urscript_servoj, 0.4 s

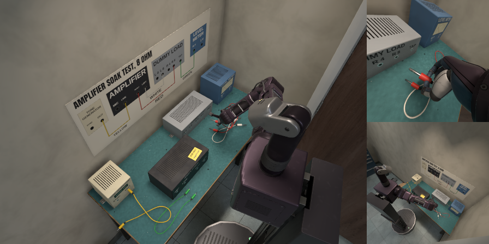R joints 26 78 -81 92 21 -50 154, 324 -509 93, 26 8 -96, 1 -100 -8, 3, tips 14 28 90, 15 49 92, 5 38 53, -8 35 48, -18 35 43. Torso joints 871. Base. Camera 117 391 1234, 27 -56 -78, -91 -41 -2
servoj([0.4610, 1.3645, -1.4141, 1.6079, 0.3738, -0.8801, 2.6809])
rq_move(245)
set_thumb([0.014, 0.028, 0.090])
set_index([0.015, 0.049, 0.092])
set_middle([0.005, 0.038, 0.053])
set_ring([-0.008, 0.035, 0.048])
set_little([-0.018, 0.035, 0.043])
set_torso([0.871])
set_base([0.000, 0.000, 0.0000])

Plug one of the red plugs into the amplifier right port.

servoj([0.4667, 1.5200, -1.3685, 2.0161, 0.5192, -1.0105, 2.7754])
rq_move(255)
set_thumb([0.017, 0.045, 0.081])
set_index([0.019, 0.032, 0.081])
set_ring([-0.009, 0.036, 0.047])
set_little([-0.018, 0.036, 0.043])
